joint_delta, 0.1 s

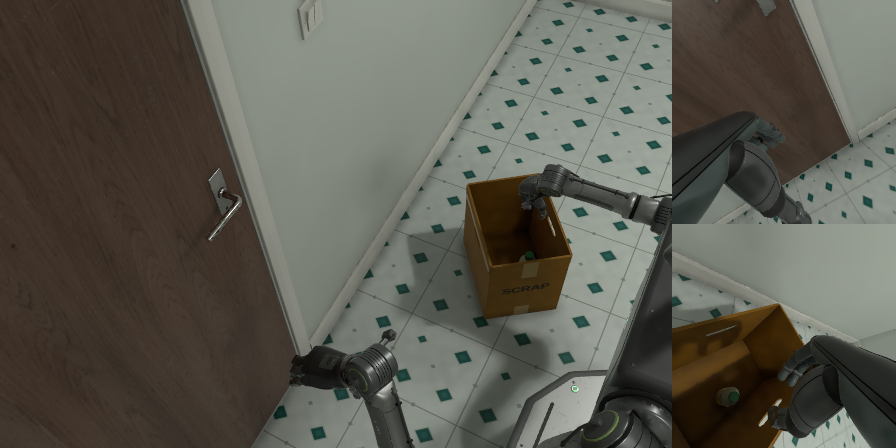R joints 0 39 92 14 -76 35, 477 -612 393, -26 -7 -96, 80 -57 -17, 42, tips 18 26 148, 25 86 149, 5 86 149, -15 87 145, -33 89 130. L joints 37 26 120 23 -113 22, 650 299 750, 6 0 -100, -100 0 -6, 111, tips 18 9 148, 25 -120 149, 5 -120 149, -15 -120 145, -34 -120 124. Torso joints 459. Camera 197 775 2151, 37 -48 -79, -86 -50 -10

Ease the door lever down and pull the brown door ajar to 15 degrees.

R500500500500500500501t500499501m500500500l500500500 L511481511444566490481t500489500i500510500m500511500r500510500l501507503
